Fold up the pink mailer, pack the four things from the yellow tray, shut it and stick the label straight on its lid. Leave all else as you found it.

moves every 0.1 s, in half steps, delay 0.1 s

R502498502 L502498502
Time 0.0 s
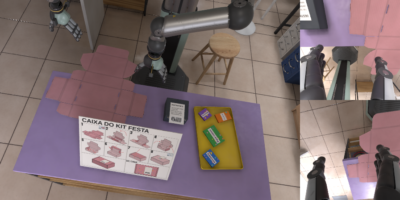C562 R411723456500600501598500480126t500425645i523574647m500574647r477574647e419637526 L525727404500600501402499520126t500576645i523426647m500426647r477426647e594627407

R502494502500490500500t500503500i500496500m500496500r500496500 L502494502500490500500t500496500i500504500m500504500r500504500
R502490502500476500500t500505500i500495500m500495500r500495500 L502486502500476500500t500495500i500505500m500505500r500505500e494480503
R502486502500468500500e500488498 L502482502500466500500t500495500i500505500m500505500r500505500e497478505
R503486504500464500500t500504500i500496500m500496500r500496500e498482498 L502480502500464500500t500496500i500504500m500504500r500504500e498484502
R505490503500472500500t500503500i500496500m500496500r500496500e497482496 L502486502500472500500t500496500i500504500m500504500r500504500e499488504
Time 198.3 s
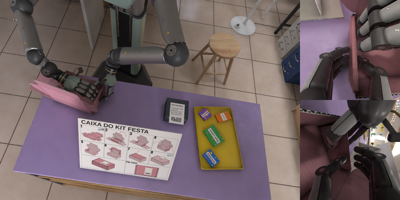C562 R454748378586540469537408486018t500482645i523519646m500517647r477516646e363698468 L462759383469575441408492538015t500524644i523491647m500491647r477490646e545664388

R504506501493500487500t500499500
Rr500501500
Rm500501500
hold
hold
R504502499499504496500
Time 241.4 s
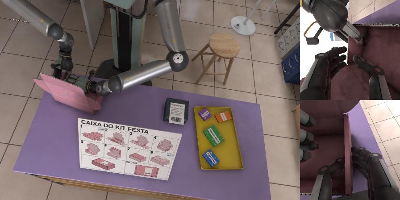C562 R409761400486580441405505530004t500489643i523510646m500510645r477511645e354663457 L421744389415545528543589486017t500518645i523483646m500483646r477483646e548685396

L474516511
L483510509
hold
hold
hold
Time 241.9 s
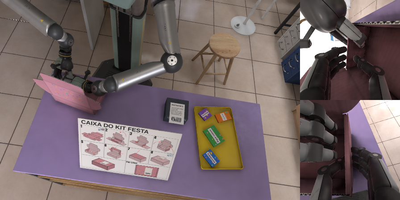C562 R409761400486580441405505530004t500489643i523510646m500510645r477511645e354663457 L416747390415545527543589486017t500518645i523483646m500483646r477483646e545688396

hold
L489500504502502508500
L479504508505504517500
L478508510506502521500
L482510510506500519500
L491510506504500511500
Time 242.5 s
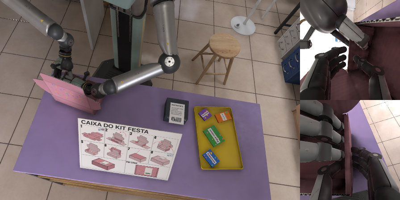C562 R409761400486580441405505530004t500489643i523510646m500510645r477511645e354663457 L412749392411534530532594489017t500518645i523483646m500483646r477483646e542694399

L496510503501500506500
L498508502
R500502502 L500510502
L500510502
L502512502i500501500r500501500
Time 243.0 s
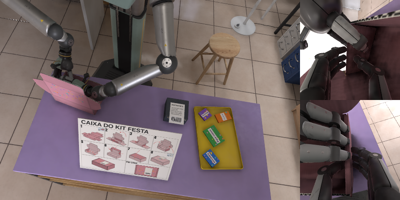C562 R409761400486580441405505530004t500489643i523510646m500510645r477511645e354663457 L411751392409529531527596490018t500518645i523483646m500483646r477483646e541696400

L502514502502500500500i500502500m500502500e491500498
R500504502 L500518502
L500518502i500504499m500504499r500504499
Li500506499m500506499r500506499
Rr500490496 Li500508498m500508498r500508498
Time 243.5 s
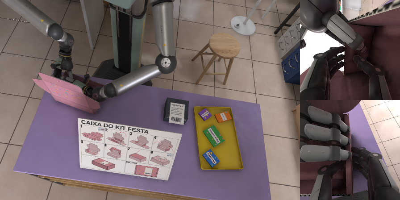C562 R409761401486580441405505530004t500489643i523510646m500511645r477511645e354663457 L411752392409527531526596491022t500518645i523478648m500478648r477478648e540696400

Li500509498m500509498r500509498
Li500510498m500510498r500510498
Li500511497m500511497r500511497
Li500512497m500511497r500511497
L503518504i500512497m500512497r500511497
Rt500515493i500491497m500491497r500492498 L503520504i500512497m500512497r500512497
Rt500505498i500497499m500497499r500497499 L502522502i500512497m500512497r500512497
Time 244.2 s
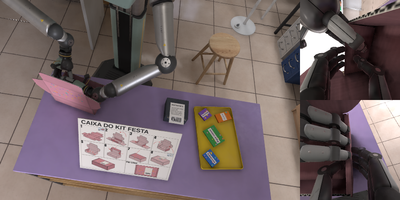C562 R409761401486580441405505530004t500489643i523510646m500511645r477511645e354663457 L411752392409527531525596491020t500518645i523480647m500480647r477480647e540696400

R502502502t500499500i500501500m500501500r500500499 L502524502i500513496m500513496r500512497
Rr500500499 L505524503i500513496r500513496
L505524503i500513496m500513496
Ri500499500r500499500 Li500514496m500513496r500513496
R502498500 L503524504m500514496
